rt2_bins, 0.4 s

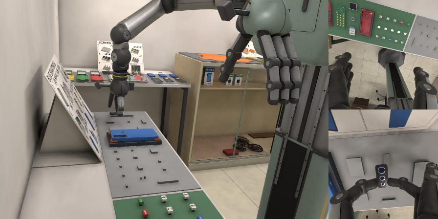R 433 -472 909, 0 -4 -100, -15 -99 4, 16, tips 0 -19 129, 23 91 139, 0 15 131, -23 92 138. L 408 196 1191, 0 0 -100, 0 -100 0, 126, tips 0 76 145, 23 -74 147, 0 -74 147, -23 -74 147. Base. Camera 769 556 1282, -45 -84 -30, -89 44 9

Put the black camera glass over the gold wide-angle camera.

0 145 202 128 132 128 128 252 128 128 128 128 128 128 128 128 128 128 128 128 129 128 128 128 128 128 0 128 128 128 128 128 128 128 128 128 128 128 128 128 128 128
